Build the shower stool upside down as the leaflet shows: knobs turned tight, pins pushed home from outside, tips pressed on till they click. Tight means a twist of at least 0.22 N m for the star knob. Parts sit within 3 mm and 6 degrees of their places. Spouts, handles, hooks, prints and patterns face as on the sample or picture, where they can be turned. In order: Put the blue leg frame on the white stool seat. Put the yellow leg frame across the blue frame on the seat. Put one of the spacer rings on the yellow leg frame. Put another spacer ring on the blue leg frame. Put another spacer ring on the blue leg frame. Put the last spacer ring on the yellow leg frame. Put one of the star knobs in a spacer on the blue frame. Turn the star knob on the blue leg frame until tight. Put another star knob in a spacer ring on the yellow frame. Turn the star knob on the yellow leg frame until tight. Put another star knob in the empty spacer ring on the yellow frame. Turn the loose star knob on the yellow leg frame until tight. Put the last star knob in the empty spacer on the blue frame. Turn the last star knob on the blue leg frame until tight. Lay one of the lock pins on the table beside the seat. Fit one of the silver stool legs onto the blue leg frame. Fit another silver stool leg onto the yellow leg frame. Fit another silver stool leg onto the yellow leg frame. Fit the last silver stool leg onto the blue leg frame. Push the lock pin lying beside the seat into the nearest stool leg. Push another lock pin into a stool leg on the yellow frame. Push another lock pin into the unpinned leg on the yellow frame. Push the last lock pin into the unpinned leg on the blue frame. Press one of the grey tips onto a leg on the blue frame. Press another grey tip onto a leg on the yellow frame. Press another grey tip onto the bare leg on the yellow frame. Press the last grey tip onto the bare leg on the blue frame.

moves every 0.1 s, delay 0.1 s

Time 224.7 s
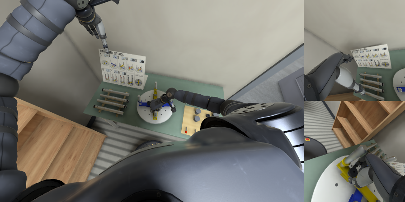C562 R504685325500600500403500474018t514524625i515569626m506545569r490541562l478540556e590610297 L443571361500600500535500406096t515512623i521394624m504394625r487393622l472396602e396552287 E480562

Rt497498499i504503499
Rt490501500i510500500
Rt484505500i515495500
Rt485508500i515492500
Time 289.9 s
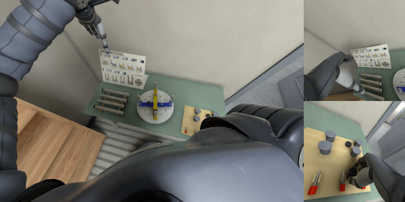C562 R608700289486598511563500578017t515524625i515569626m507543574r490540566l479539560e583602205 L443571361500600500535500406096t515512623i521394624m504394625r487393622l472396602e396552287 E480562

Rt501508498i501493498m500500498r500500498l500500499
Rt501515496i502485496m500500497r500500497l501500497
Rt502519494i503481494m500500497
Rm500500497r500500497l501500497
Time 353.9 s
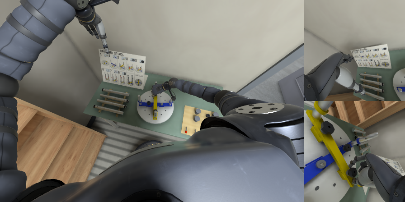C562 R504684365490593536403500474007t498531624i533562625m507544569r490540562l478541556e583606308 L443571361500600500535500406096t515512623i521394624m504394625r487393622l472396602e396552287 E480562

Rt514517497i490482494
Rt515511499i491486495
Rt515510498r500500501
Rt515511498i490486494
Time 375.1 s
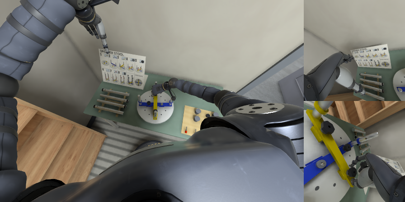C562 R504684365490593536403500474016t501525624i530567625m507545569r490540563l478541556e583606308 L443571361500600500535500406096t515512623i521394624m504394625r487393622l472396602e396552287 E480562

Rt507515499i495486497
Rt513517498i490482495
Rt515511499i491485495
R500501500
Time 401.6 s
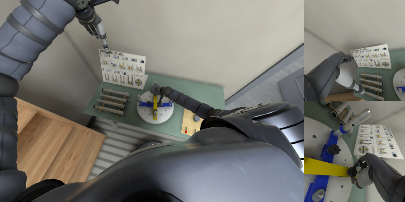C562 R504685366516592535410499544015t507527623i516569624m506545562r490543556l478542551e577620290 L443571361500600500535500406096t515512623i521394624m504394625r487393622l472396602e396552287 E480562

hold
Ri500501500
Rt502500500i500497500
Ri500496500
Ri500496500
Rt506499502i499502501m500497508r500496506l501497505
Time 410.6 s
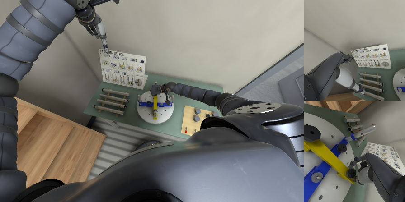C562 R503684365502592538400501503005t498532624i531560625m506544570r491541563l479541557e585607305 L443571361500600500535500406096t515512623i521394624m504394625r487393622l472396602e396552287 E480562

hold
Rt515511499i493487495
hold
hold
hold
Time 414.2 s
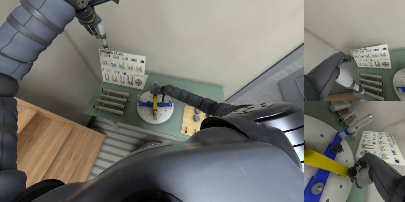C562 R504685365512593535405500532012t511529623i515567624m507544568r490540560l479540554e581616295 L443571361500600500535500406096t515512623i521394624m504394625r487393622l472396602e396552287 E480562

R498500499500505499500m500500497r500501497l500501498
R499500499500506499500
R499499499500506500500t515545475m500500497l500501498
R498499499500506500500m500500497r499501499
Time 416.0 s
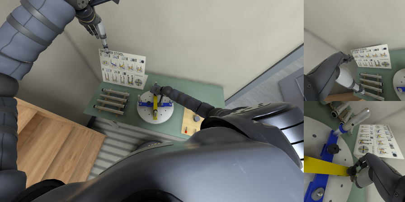C562 R505685366516593534410499543010t511531623i515567624m507545563r490543556l479541550e578619291 L443571361500600500535500406096t515512623i521394624m504394625r487393622l472396602e396552287 E480562

hold
Rt517544474i511453474
hold
hold
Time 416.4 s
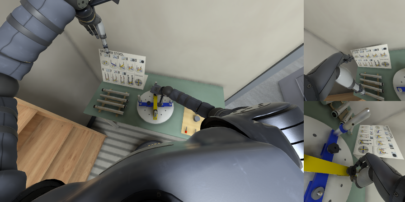C562 R505685366515592535410499543010t513532623i515567624m507545563r490543556l479541550e579619291 L443571361500600500535500406096t515512623i521394624m504394625r487393622l472396602e396552287 E480562

Rt509524491i505473491
Rt499500500i501500500
Rt499498500i499501500
Rt499498500i498503500
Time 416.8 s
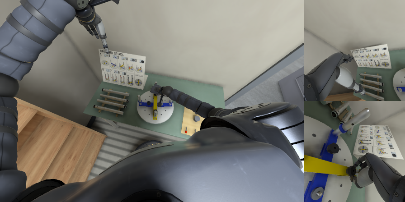C562 R505685366515592535410499543013t511529623i516569625m507545563r490543556l479541550e578619291 L443571361500600500535500406096t515512623i521394624m504394625r487393622l472396602e396552287 E480562

Rt501498500i499503500
hold
Rt502499499
Rt502499499i500498499
Ri500496499
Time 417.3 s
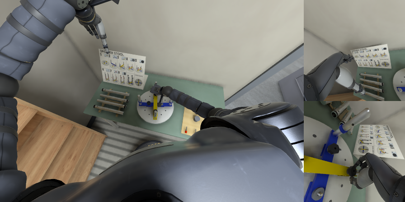C562 R505685366516593534410499543017t512527623i515572625m507545563r490543556l479541550e578619291 L443571361500600500535500406096t515512623i521394624m504394625r487393622l472396602e396552287 E480562

Ri500496500
Rt503498502i500502501m499499511r500497510l501498508
R499493498499502499500t501499501i500501500m500499505r500498503l500500503
R497479495t499501499i500500499m500501498r500501498l500501499
R502465493499504500500t498500499i500500499m500502495r500501496l500501498
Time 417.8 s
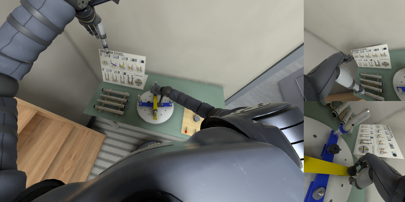C562 R504683365517593534411500545018t514525623i515572625m506544569r490540561l479540554e579620291 L443571361500600500535500406096t515512623i521394624m504394625r487393622l472396602e396552287 E480562

R514458490499507501500t499497500i500501500m500500498r500501499
R526458487499511501500t501494501i500503501m500499504r500498503l500500503
R535462485499515502500t502495501i500503501m500498507r500498503l500499503
R540466484499517502500t502496501m500499507r500498504
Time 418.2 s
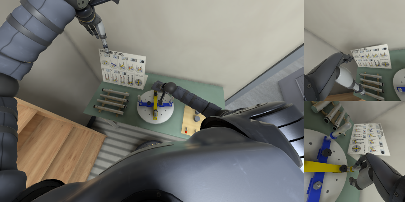C562 R512665360519593530417499556022t513522623i515573625m506544567r491541560l479541553e589617285 L443571361500600500535500406096t515512623i521394624m504394625r487393622l472396602e396552287 E480562

R541467484499517502500i500502501m500500505r500500502l501498503
R542469485499518502500r500500502l500498503
R543472484499519502500r500500502
R544476483498519502500m500500501l500500502
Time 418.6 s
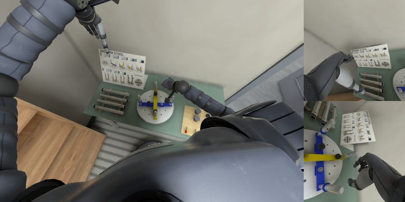C562 R530651354522594524434497575026t514519624i515576626m506544573r491540563l479538557e601611275 L443571361500600500535500406096t515512623i521394624m504394625r487393622l472396602e396552287 E480562

R545482483498519502500r499500502
R546488483499520502500
R546494483499520502500l500500501
R546500483499520502500r500501501
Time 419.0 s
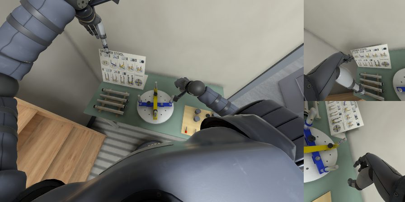C562 R549643346524596516458496590026t514519624i515576626m506543574r490539565l479539559e609605263 L443571361500600500535500406096t515512623i521394624m504394625r487393622l472396602e396552287 E480562

R546506482499519502500
R546512482498519502500
R546517483498519502500
R545523483499519502500
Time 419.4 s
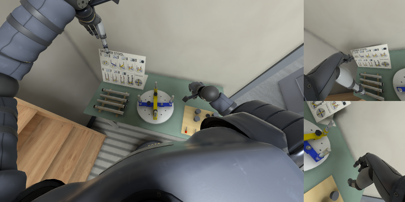C562 R568646339523597507485497599026t514519624i515576626m506543574r490540566l479539559e611602247 L443571361500600500535500406096t515512623i521394624m504394625r487393622l472396602e396552287 E480562

R544528483499519502500
R543532483499519502500
R541536484499518501500
R539538485499516501500
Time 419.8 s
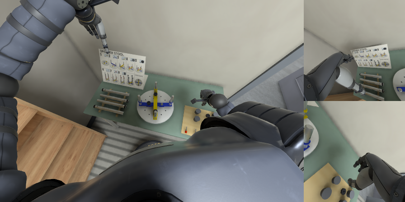C562 R585656332521598500509498600026t514519624i515576626m506544574r490540566l479539559e608603236 L443571361500600500535500406096t515512623i521394624m504394625r487393622l472396602e396552287 E480562

R537540486499515502500
R537540486500515502500
R536539486500515502500
R531534487499514501500e490508498
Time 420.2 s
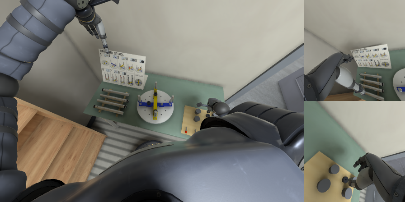C562 R603675325517598493535500594026t514519624i515576626m506544574r490540566l479539559e599607228 L443571361500600500535500406096t515512623i521394624m504394625r487393622l472396602e396552287 E480562

R523526491499510501500
R514517495500506500500
R506508498
R501502499500501500500
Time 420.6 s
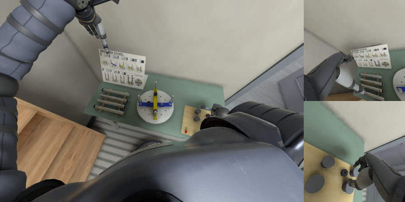C562 R612684322514599491547502588026t514519624i515576626m506544574r490540566l479539559e597609228 L443571361500600500535500406096t515512623i521394624m504394625r487393622l472396602e396552287 E480562

hold
hold
R500501500
hold
hold
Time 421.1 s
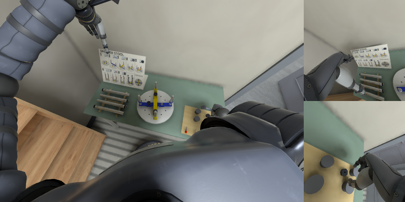C562 R612684322514599491547502588026t514519624i515576626m506544574r490540566l479539559e597609229 L443571361500600500535500406096t515512623i521394624m504394625r487393622l472396602e396552287 E480562

R501512502501499499500
R502523503501498499500
R502530503
R502530502501499499500
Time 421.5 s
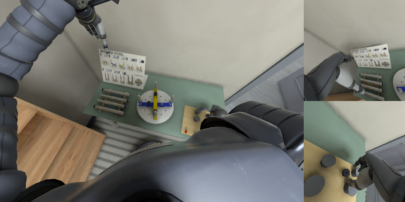C562 R613690323515598491546501589026t514519624i515576626m506544574r490540566l479539559e596611230 L443571361500600500535500406096t515512623i521394624m504394625r487393622l472396602e396552287 E480562

R501526501
R500519500
R500511500
hold
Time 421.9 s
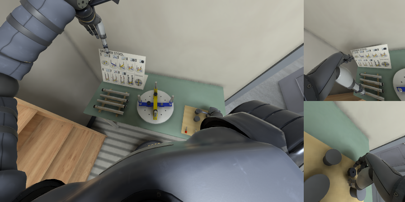C562 R613700323516598492545500589026t514519624i515576626m506544574r490540566l479539559e592615233 L443571361500600500535500406096t515512623i521394624m504394625r487393622l472396602e396552287 E480562

R500501499
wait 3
R500501500
hold
hold
Rt500504501i500494500
hold
Rt500504500i500494499
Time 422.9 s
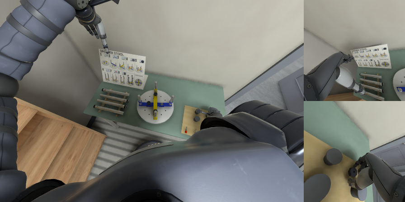C562 R613700323516598492545500589025t514519624i515575626m506544574r490540566l479539559e591616233 L443571361500600500535500406096t515512623i521394624m504394625r487393622l472396602e396552287 E480562

Rt500505500i500493500
Rt500505500
Ri500495500
Rt501506498i501494498m500500499
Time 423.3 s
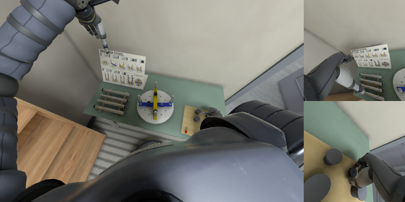C562 R613700323516598492545500589017t514524625i515568626m506544574r490540566l479539559e591616233 L443571361500600500535500406096t515512623i521394624m504394625r487393622l472396602e396552287 E480562

Rt502514496i503486496m500500497r500500497l501501498
Rt502520494i503481493
Rm500500497r500500497l501500497
Rt502520495i503480494m500500497r500500497l500500497
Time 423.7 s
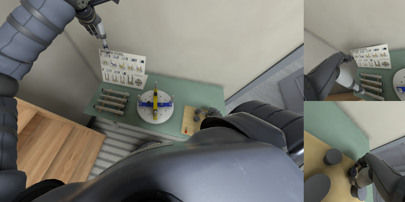C562 R613700323516598492545500589015t515525624i515566625m507544571r490540563l479539557e591616233 L443571361500600500535500406096t515512623i521394624m504394625r487393622l472396602e396552287 E480562

Ri503481494m500500497
Rt502521494m500500497r500500497l500500498
Rm500500497r500500497l501501498
hold
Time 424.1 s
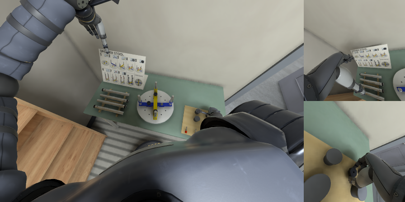C562 R613700323516598492545500589014t515525624i515566625m507544568r490540560l479539554e591616233 L443571361500600500535500406096t515512623i521394624m504394625r487393622l472396602e396552287 E480562

R500494500m500500497r500501497l500501498
R499481500
R495470501500499500500
R488463502500498501500m500501498r500501499l500501499e514485491
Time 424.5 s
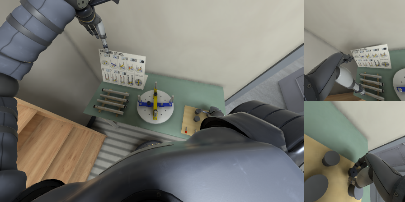C562 R612693323516598493545499589014t515526624i515566625m507544564r490541557l479541552e594613231 L443571361500600500535500406096t515512623i521394624m504394625r487393622l472396602e396552287 E480562

R478462504500496501500e512487492
R467465506500494501500e507492495
R460468507500493501500r499501499e504497498
R458468508500493502500
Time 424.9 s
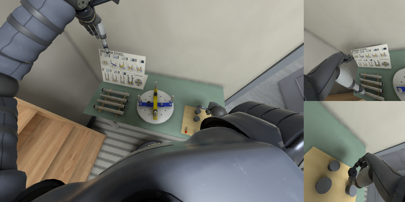C562 R602679325515599494539500592015t515526624i515566625m507545563r490542557l478542551e597610228 L443571361500600500535500406096t515512623i521394624m504394625r487393622l472396602e396552287 E480562

R458468508500493502500
R457469508500492501500
R457470508499492500500
R456472509499491499500
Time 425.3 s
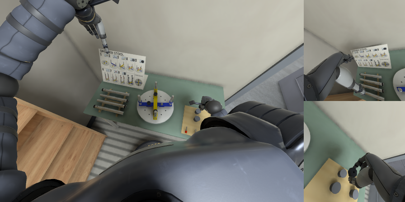C562 R583665328515599496528500596015t515526624i515566625m507545563r490542556l478542551e597610230 L443571361500600500535500406096t515512623i521394624m504394625r487393622l472396602e396552287 E480562

R454473510499490498500
R453475510498490497500e497513533
R452478511497489496500e493515540
R451481512497488494500e486517545
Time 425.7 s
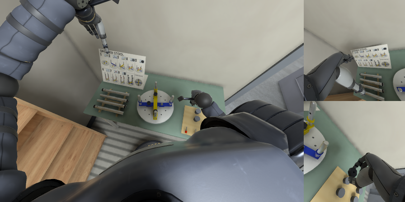C562 R561652333520598496512502599015t515526624i515566625m507545563r490542556l478542551e595617245 L443571361500600500535500406096t515512623i521394624m504394625r487393622l472396602e396552287 E480562

R449484513497487493500
R448488513497486493500
R448497514497485495500
R450508514498484498500
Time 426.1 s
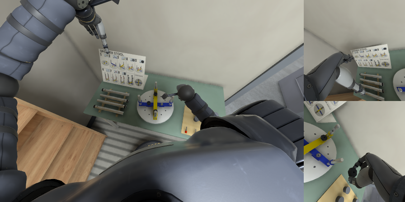C562 R540647338531595497492506600015t515526624i515566625m507545563r490542556l478542551e584624264 L443571361500600500535500406096t515512623i521394624m504394625r487393622l472396602e396552287 E480562

R455520514499485502500
R463533512501486507500
R471542511502488509500
R478547509502490510500
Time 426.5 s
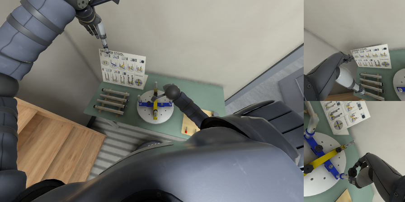C562 R523659344525597503471504596015t515526624i515566625m507545563r490542556l478542551e578626268 L444571361500600500535500406096t515512623i521394624m504394625r487393622l472396602e396552287 E480562

R485548506501493509500
R491546503501496506500
R496540501
R499532500
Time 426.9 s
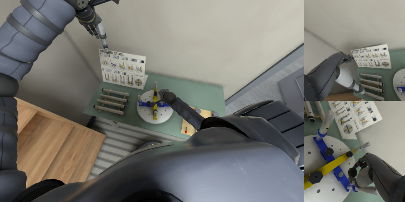C562 R518677346517598506464501593015t515526624i515566625m507545563r490542556l478542551e577627265 L443571361500600500535500406096t515512623i521394624m504394625r487393622l472396602e396552287 E480562

R500521499500500501500
R501510499
hold
Rt501520494r500501500
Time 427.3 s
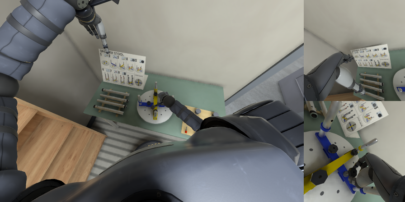C562 R518682346516598506464501593015t515526624i515566625m507545563r490542556l478542551e576627264 L443571361500600500535500406096t515512623i521394624m504394625r487393622l472396602e396552287 E480562

R500501500
hold
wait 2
R500502500
R500504500e503499502
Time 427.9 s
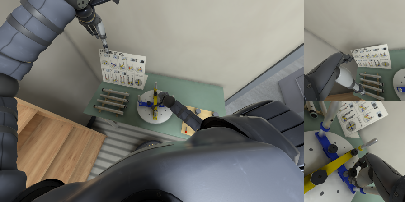C562 R518682346516598506464501593015t515526624i515566625m507545563r490543556l478542551e576627264 L443571361500600500535500406096t515512623i521394624m504394625r487393622l472396602e396552287 E480562

R500506499
R501507499501500500500
R501507499
R500507500
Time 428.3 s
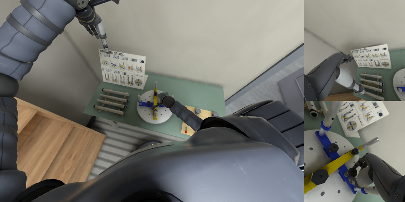C562 R518685346516598506464500593015t515526624i515566625m507545563r490543556l478542551e577627264 L443571361500600500535500406096t515512623i521394624m504394625r487393622l472396602e396552287 E480562

R500507500
R500507500
R500507500
hold
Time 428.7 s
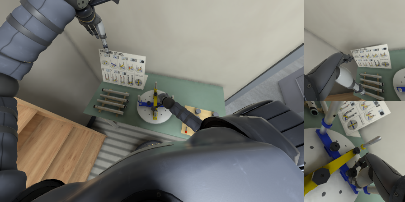C562 R518687346516598506464500593015t515525624i515566625m507545563r490543556l478542551e576627264 L443571361500600500535500406096t515512623i521394624m504394625r487393622l472396602e396552287 E480562

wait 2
Rt502519495i503482494
Rt501506498i501494498m500500501r500500501l500500501
Rt500495500i500505500m500500502r500499502l500499502
Rt497496500i503504500m500500503r500499503
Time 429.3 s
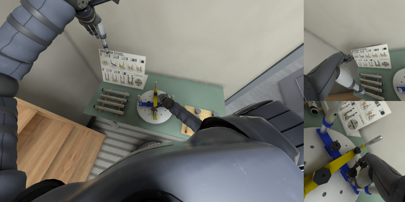C562 R518688346516598507464500593016t515524624i515566625m507545563r490543557l478542552e576627264 L443571361500600500535500406096t515512623i521394624m504394625r487393622l472396602e396552287 E480562

Rt491499500i509502500m500500503l501499502
R500502500t485504500i514496500r500500502l501500502
Rt484508500i515493500m500500502
R500501500t491509500i509492500r500500501
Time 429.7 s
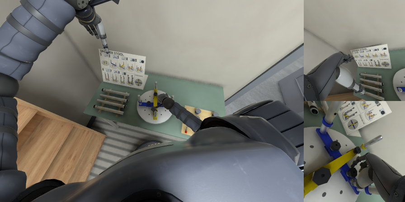C562 R518688346516598507464500593018t503524624i527567625m507545567r490542560l478541554e576627264 L443571361500600500535500406096t515512623i521394624m504394625r487393622l472396602e396552287 E480562

Rt501512500i499489499m500500502r500500501l500500501
Rt511516499i492484496
Rt514517498i490482494r500500501
Rt515510499i491486495
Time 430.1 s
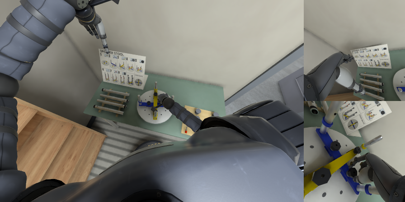C562 R518688346516598507464500593004t499533624i531560625m507545569r490542561l478541555e576627264 L443571361500600500535500406096t515512623i521394624m504394625r487393622l472396602e396552287 E480562

Rt515510499
Rt515511498i491485494l501500501
Rt514513496i492485493m500500501
Rt514515496
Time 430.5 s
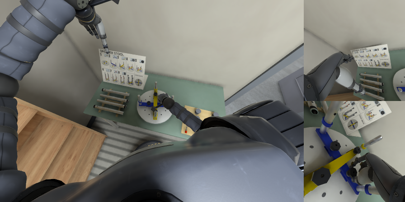C562 R518688346516598507464500593010t504529625i526563626m507545569r490542562l479541556e576627264 L443571361500600500535500406096t515512623i521394624m504394625r487393622l472396602e396552287 E480562

Rt514516495i493484493r500500501
Rt514517494
Rt513518494i495482493
hold
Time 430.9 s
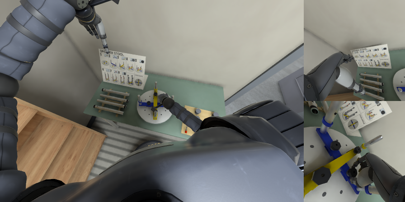C562 R518688346516598506464500593015t511526624i518566626m507545570r490542562l479541556e576627264 L443571361500600500535500406096t515512623i521394624m504394625r487393622l472396602e396552287 E480562

Rt504498500i497501500
Rt502496500i500505500
Rt500496500i501505500
Rt494499500i506502500
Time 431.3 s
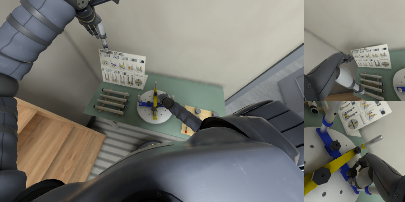C562 R518688346516598507464500593021t514521624i515569625m507545570r490542562l479541556e576627264 L443571361500600500535500406096t515512623i521394624m504394625r487393622l472396602e396552287 E480562

Rt487503500i512498500
Rt484507500i516493500
Rt488509500i512491500
Rt497511500i503490499
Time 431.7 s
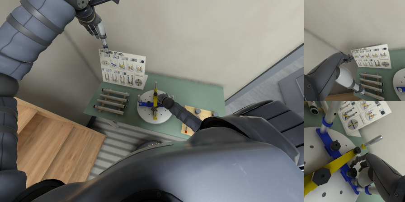C562 R518688346516598507464500593015t499525625i530566626m507545570r490542562l479541556e576627264 L443571361500600500535500406096t515512623i521394624m504394625r487393622l472396602e396552287 E480562

Rt508515499i495486496
Rt513517498i490483494
Rt516511499i491485495
Ri491486495
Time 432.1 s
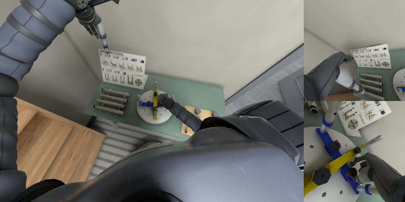C562 R518688346516598507464500593005t500532624i530561626m507545570r490542562l479541556e576627264 L443571361500600500535500406096t515512623i521394624m504394625r487393622l472396602e396552287 E480562

Rt516511498
Rt515512497i492485494
Rt515514496i492485493
Rt515515495i492484493
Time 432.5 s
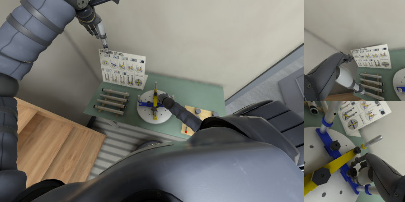C562 R518688346516598507464500593011t504528625i526563626m507545570r490542562l479541556e576627264 L443571361500600500535500406096t515512623i521394624m504394625r487393622l472396602e396552287 E480562

Rt515517495i493483493
Rt514518494i495483493
hold
Rt504499500i497501500
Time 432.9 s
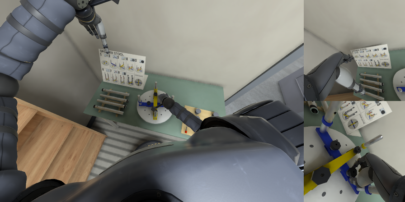C562 R518688346517598506464500593014t512526624i517566625m507545570r490542562l479541556e576627264 L443571361500600500535500406096t515512623i521394624m504394625r487393622l472396602e396552287 E480562

Rt502496500i498504500
Rt501495500i499505500
Rt498497500i504503500
Rt491501500i510499500
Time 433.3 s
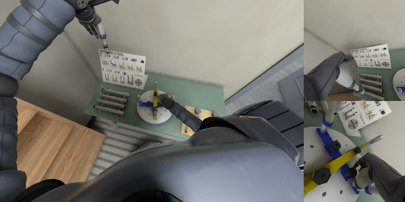C562 R518688346516598507464500593022t513521624i516570626m507545570r490542562l479541556e576627264 L443571361500600500535500406096t515512623i521394624m504394625r487393622l472396602e396552287 E480562

Rt485506500i515494500
Rt485509500i514492500
Rt493510500i507491499
Rt504513499i498488497
